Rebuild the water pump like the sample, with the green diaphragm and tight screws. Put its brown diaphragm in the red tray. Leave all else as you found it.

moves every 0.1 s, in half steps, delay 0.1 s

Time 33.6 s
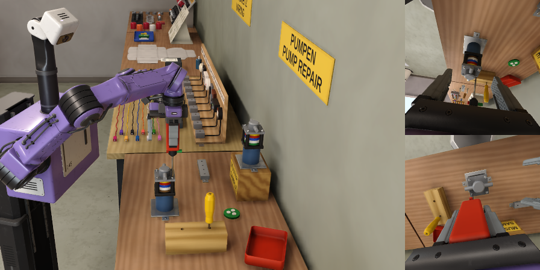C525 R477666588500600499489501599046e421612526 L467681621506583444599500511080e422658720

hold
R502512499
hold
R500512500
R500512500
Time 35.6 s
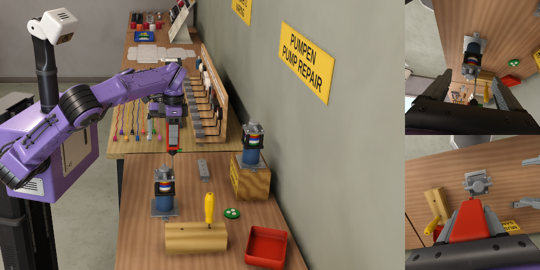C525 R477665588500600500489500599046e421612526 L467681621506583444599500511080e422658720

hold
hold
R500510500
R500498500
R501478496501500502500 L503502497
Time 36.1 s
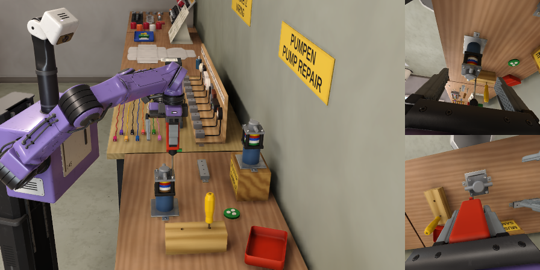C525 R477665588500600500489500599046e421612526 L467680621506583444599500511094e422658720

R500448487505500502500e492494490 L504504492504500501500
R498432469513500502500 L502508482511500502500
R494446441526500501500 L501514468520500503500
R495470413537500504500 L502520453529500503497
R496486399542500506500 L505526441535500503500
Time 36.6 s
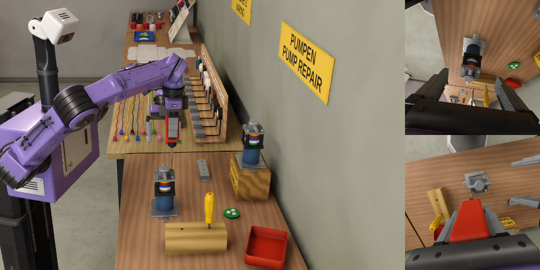C525 R477655582498600509489490599046e419611521 L468682617505587451599501511094e426652718

R495490396544500506500e472542368 L507528436537500504496
R494490398542500506500e469552375 L508528438540500505500
R492488405542500504500 L506528439540500505500
R494488411538500506500 L506528439539500503500
R494492422533500503500 L504534439537500502489
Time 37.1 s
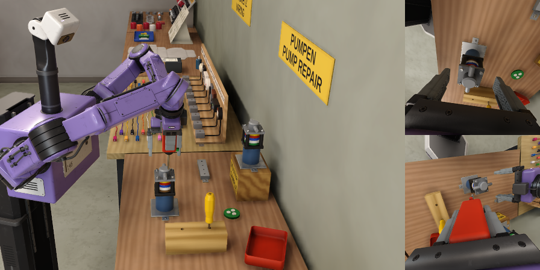C525 R476653559495591542490457590046e412619492 L469689603501598480599501511088e441626697

R496494442525500504500 L505546447532500501500
R498494465515500501500 L504554463524500502495
L502548482513500502500
L501532496
R498498505 L499516503
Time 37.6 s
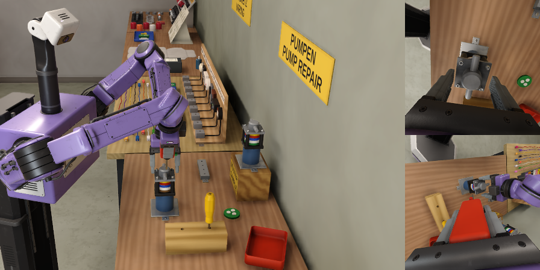C525 R475652549494583555491444582046e406626481 L470699594499600500599501511072e450617672

hold
hold
hold
hold
L499500498
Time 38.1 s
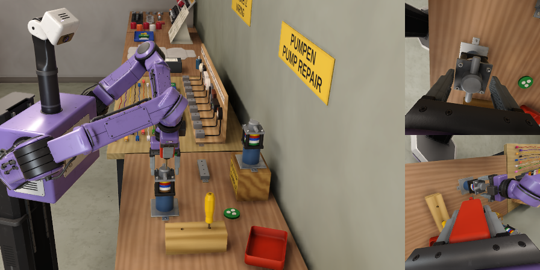C525 R475652549494583555491445583046e406626481 L470700594500600500599500511072e451617671

hold
L499500496
hold
L499500498500500500460
L498500501500500500460
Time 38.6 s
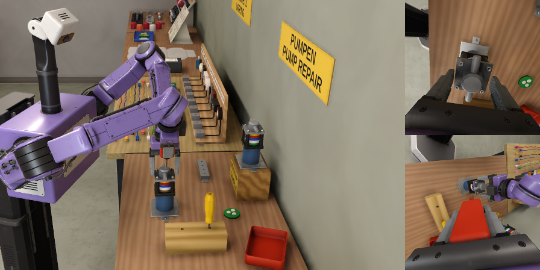C525 R475652549494583555491445583046e406626481 L470700593500600500599500511069e451617670

L499500503500500500460
L499500503500500500490
L500492500500500500490
L500480500500500500490
L507458502
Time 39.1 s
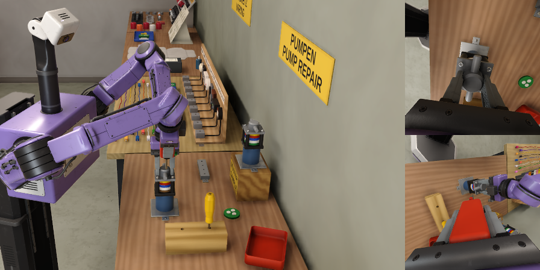C525 R475652549493583555491445583046e406626481 L470699593500600500599500511038e451617670

L520434508
L549432519e491498518
L583456532e506514517
L610488542e520530514
R502498499501500502500 L622508546e525534506
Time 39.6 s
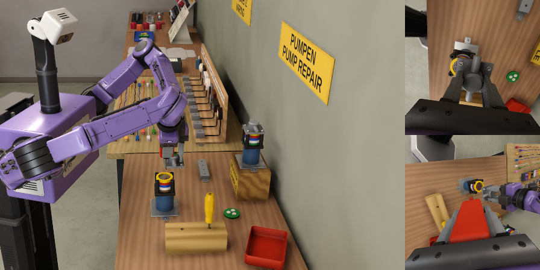C525 R475652549494583555491445583046e406626481 L480688597499600500599501511038e449616673

R502498499 L612532541e530540502
L590566534
L559598522
L530620513
L510626505e530552496
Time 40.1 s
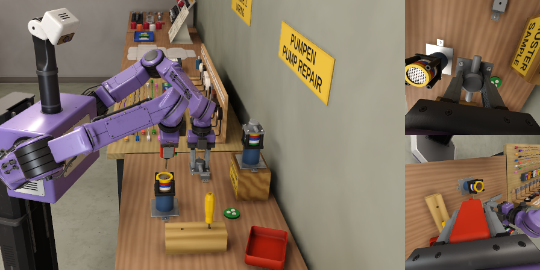C525 R475652549493583555491444583046e406626481 L501701605499600500599501511038e456625673

L500622500e530552494
L497604499
L496576499
L496544499
L497518499
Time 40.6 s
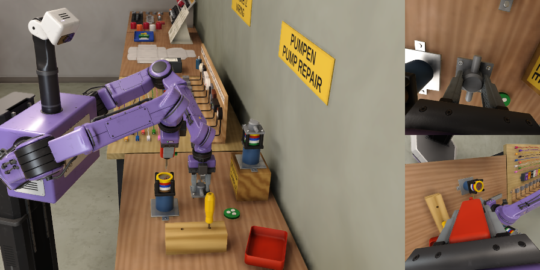C525 R475652549493583555491444583046e406626481 L502724605499600500599501511038e462635671

hold
hold
hold
L498508501
L498518501
L498530501
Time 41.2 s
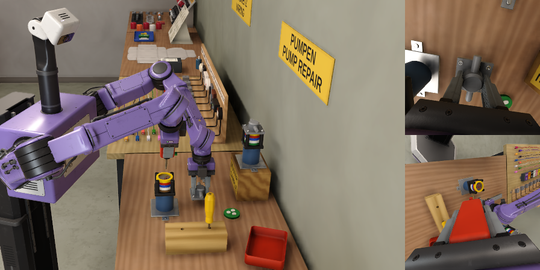C525 R475652549493583555491444583046e406626481 L502726605500600500599500511038e463636671

L500536500
L500534500
L500526500
hold
R498498501
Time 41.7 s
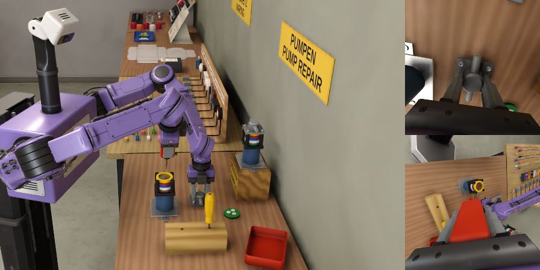C525 R475652549493583555491444583046e406626481 L502733605500600500599500511038e464639670

hold
hold
hold
hold
hold
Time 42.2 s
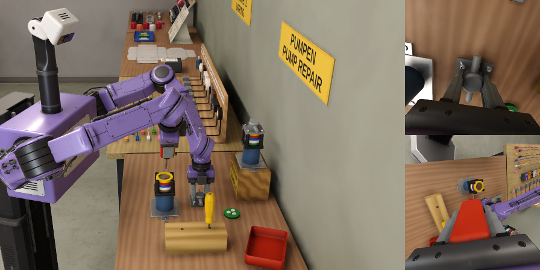C525 R475652549493583555491444583046e406626481 L502733605500600500599500511038e464639669

L498500501500500500530
hold
hold
hold
L500496500
L500486500e498500507
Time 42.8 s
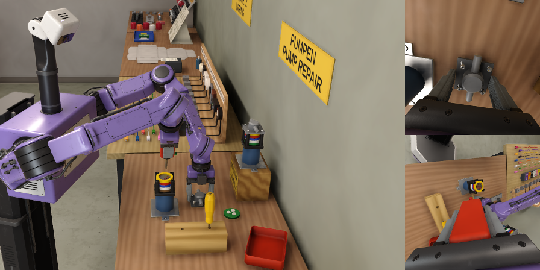C525 R475652549493583555491444583046e406626481 L502733605500600500599500511068e464639669

L500470500
L500442500
L498414501
L500392500e476454515
L496382499e473454514
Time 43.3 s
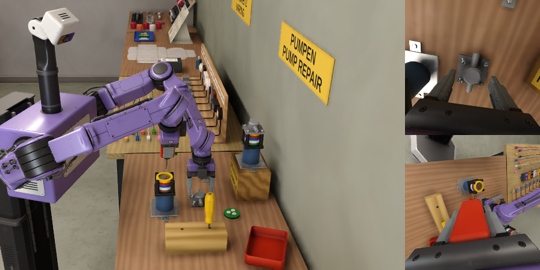C525 R475652549493583555491444583046e406626481 L502724605500600500599500511068e462635671

L490378495e470454513
L476382492500498500503e467450508
L447400483500496500500e466448506
L420424473500494500500e465450502
L396456464500492500500e470456498
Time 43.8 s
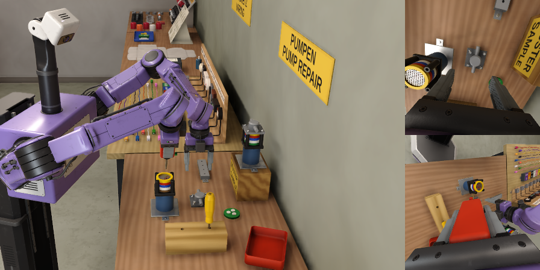C525 R475652549493583555491444583046e406626481 L498698604500600499599500512071e455625674

L389484461502492499503e473462490
L386508460501492502500e481468483
L398530464501492502500e490478478
L430554476e505496479
L466572489e517514481
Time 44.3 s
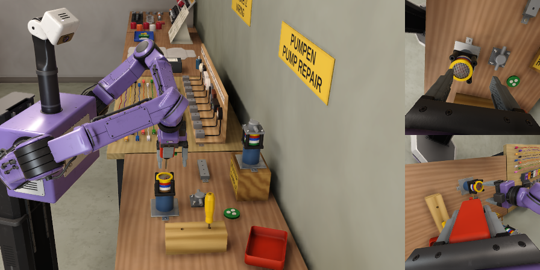C525 R475652549493583555491444583046e407626481 L474694595501600500598499518074e450616672

L490568497e521520486
L498548501
L500524500
L498508501
hold
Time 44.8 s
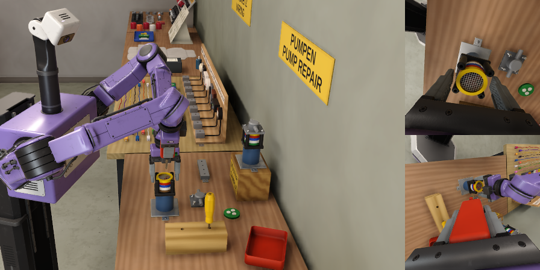C525 R475652549493583555491444583046e406626481 L470707594500600500598500519074e453618669

hold
hold
L500500500500500500492
L501500497
hold
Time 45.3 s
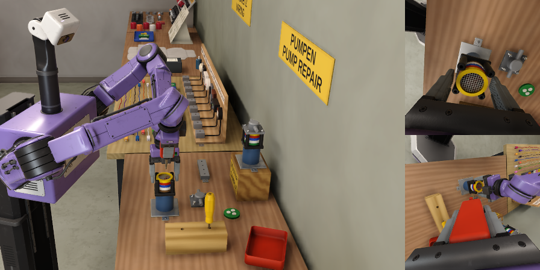C525 R475652549493583555491444583046e406626481 L470707594500600500598500519066e453619669

hold
hold
L498500501500500500487
hold
L498498501
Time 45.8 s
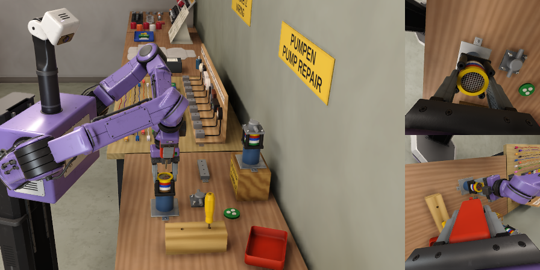C525 R475652549493583555491444583046e406626481 L470707593500600500598500519057e453619669

L500488500
L500474500500500500495
L501446502
L498424511e474480524
L494428542e466486554
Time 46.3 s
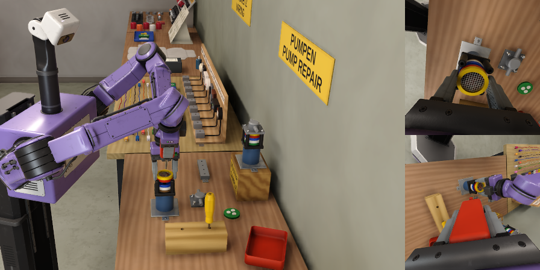C525 R475652549493583555491444583046e406626481 L470703593500600500598500519057e451617670

L489448578e460502584
L488476610e453518608
L486490624e448534616
L485500626e442546618
L484504624e441566614
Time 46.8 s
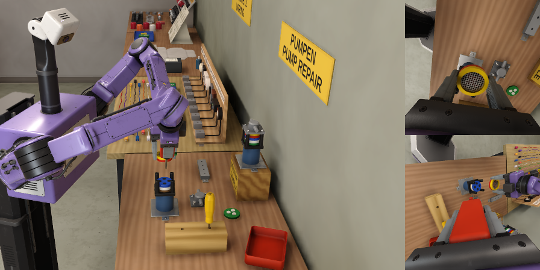C525 R475652549493583555491444583046e406626481 L469692610500600499598500519057e442618689

L485514620e446600612
L485532613e454630603
L488564593e465634580
L492592568
L496610535
